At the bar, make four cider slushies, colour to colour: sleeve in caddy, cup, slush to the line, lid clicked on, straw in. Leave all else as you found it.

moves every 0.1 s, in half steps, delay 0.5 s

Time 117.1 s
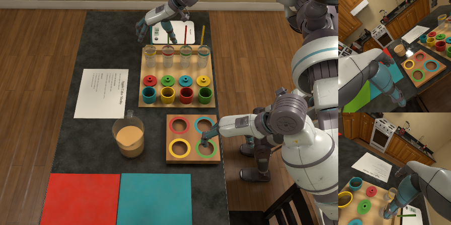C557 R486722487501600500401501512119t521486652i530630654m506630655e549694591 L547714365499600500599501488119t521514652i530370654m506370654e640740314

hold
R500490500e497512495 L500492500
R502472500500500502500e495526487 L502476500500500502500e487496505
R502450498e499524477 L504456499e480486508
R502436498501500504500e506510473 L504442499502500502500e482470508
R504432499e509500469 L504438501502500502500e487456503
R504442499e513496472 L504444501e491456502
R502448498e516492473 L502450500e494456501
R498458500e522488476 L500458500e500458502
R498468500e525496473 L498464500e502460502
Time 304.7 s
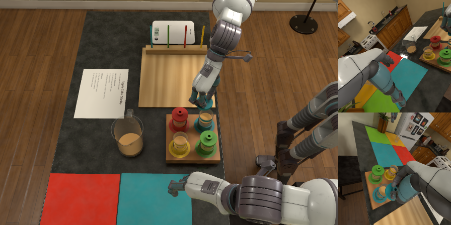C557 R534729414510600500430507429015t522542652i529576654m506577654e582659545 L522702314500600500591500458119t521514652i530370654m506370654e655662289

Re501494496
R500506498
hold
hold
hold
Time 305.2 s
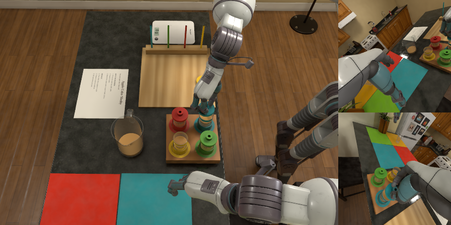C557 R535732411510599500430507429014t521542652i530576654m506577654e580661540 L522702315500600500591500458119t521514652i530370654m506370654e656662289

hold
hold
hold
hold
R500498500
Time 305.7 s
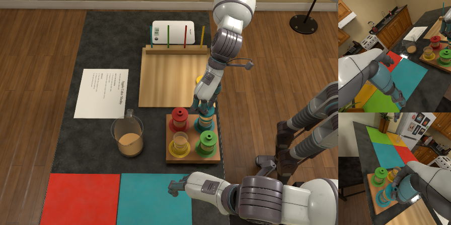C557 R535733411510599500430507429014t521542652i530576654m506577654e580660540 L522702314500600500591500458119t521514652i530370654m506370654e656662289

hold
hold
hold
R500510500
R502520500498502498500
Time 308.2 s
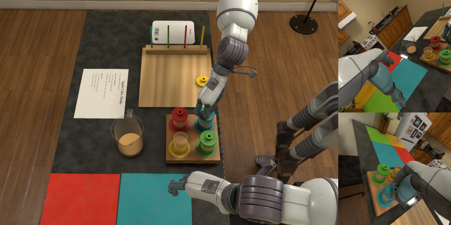C557 R537742410501600498430499429014t522542652i530576654m506577654e580663541 L522702315500600500591500458119t521514652i530370654m506370654e656662289

R500500500
hold
hold
Rt501509498i499494498m501497499
R500500500t501507499i499496499m501498500
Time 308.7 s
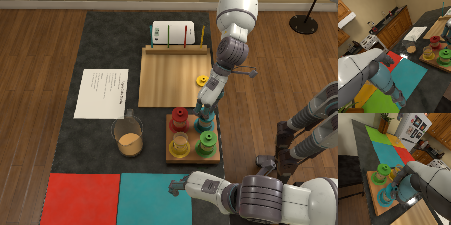C557 R537742410502600498430500429013t522542652i530575654m505577654e580664541 L522703315500600500591500458119t521514652i530370654m506370654e655661289

Rt501504499i500497499m500499500
Rt500501500i500499500m499500500
R500500500t500500499i501500500
Rt500500499m500501500
Rt500499500i500501500
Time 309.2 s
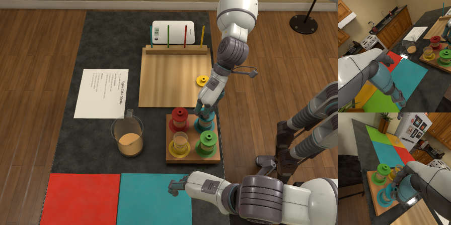C557 R537742410502600498430500429014t522542652i530575654m506577654e580664541 L522702314500600500591500458119t521514652i530370654m506370654e656662289

Rt500499500m500502500
Rt500496500i500504499m500504499
Ri500505500
Ri500504500m500502500
Rt500497500i500503500
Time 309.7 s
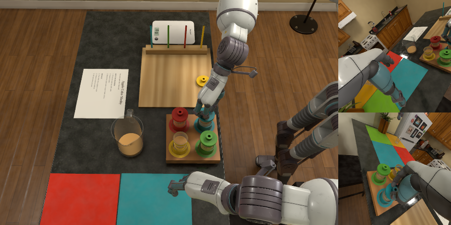C557 R537742410502600498430500429016t521540652i531576655m505578654e580664541 L522702314500600500591500458119t521514652i530370654m506370654e656662289

Rt500497501i499502500m500501501
Rt500497501
R500492502m501501500
R500474502
R501458515t500497500i500503500m500503500e511472517
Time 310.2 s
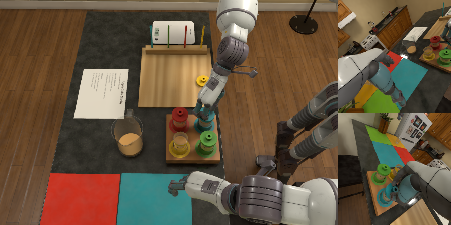C557 R537742410502600498430500429025t521536652i531581654m505582654e580664541 L522702314500600500591500458119t521514652i530370654m506370654e656662289

R503456542m500503500e519468541
R504472571t500497500e526480565
R504506589500500500500e527504580
R502534597e528520582
R500548598502500500500e530526583
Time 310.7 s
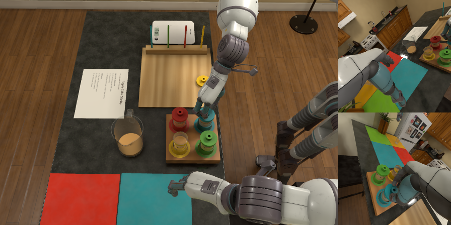C557 R537738411502600498430500429030t521533653i530583654m506583654e580663542 L522702314500600500591500458119t521514652i530370654m506370654e656662289

R501546597e535524580
R503548593e538524576
R505548594e540526575
R505548595502500500500e543526573
R504546597e544524569
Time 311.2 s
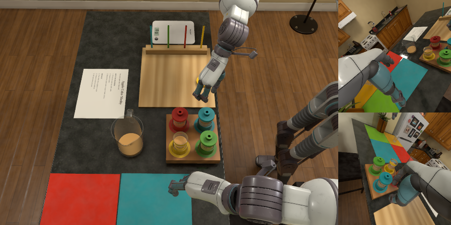C557 R538738430501600498430499429035t521530653i530586654m506586654e586660557 L522702315500600500591500458119t521514652i530370654m506370654e656662289

R503546595e546522566
R501544584e544522557
R501534566502500500500e535516543
R500522543
R501512521
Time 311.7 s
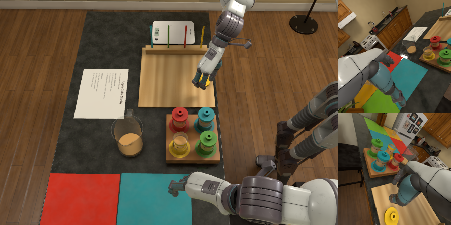C557 R539750455500600499430499429035t521530653i530586654m506586654e596667577 L522702314500600500591500458119t521514652i530370654m506370654e656662289

hold
hold
hold
R500512502t500503500i500498500m500498500
R499522504t501503500i500499500m500499500
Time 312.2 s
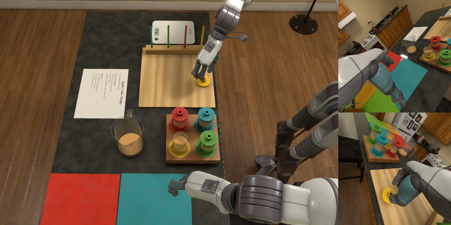C557 R540758472500600500430499429035t521530653i530586654m506586654e606672590 L522702315500600500591500458119t521514652i530370654m506370654e656661289

R501534504t501508499i500496500m500498500
R500538502t500501500i500499500
R500536502t500503500i500498500
R500528500t500497500i500501500m500499500
R500516500t500498500
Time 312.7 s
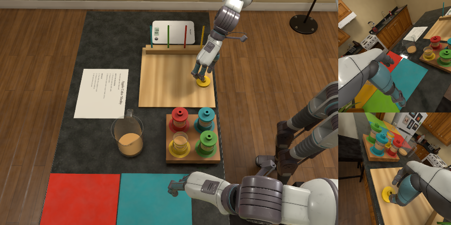C557 R540759472500600500430500429035t521530653i530586654m506586654e607672591 L522702314500600500591500458119t521514652i530370654m506370654e656661289

Re497498497
hold
Ri500499500m500499500
Rt500503500i500495500m500495500
R500502500t500507500i500492500m500492500
